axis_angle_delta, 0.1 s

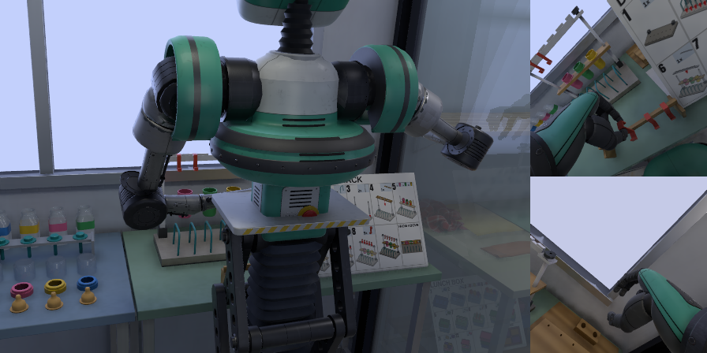R 510 -335 356, 40 7 -91, 90 16 41, 38, tips 15 20 124, 24 73 126, 7 73 125, -9 40 66, -21 39 60. L 248 -63 119, 1 1 -100, -100 1 -1, 4, tips 15 -32 124, 16 -58 126, 7 -44 65, -10 -42 57, -22 -41 52. Base. Camera -944 391 724, 89 -33 -31, -32 -94 6

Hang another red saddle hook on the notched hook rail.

right position: 0.0 0.0 0.0; gripper: 3.8; thumb: 0.0 0.0 0.0; middle: 0.0 0.1 0.0; ring: 0.0 0.0 0.0; little: 0.0 0.0 0.0
left position: 0.3 0.1 0.2; rotation: 0.98 -0.18 -0.07 0.1; gripper: 0.0; thumb: 0.0 -0.7 -0.2; index: 0.1 0.9 -0.3; middle: 0.0 0.0 0.0; ring: 0.0 0.0 0.0; little: 0.0 0.0 0.0
base: 0.0 0.0 0.0
